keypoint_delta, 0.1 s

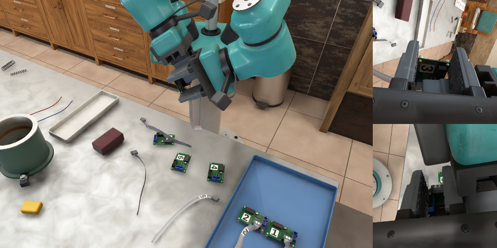R 10 339 527, 53 81 -24, -18 -16 -97, 21. L -16 345 484, -87 49 8, -46 -86 21, 39. Camera 1395, -1 68 73, 100 1 0

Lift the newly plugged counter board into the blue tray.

R489478509502499499497502500 L500500500506511497494489503
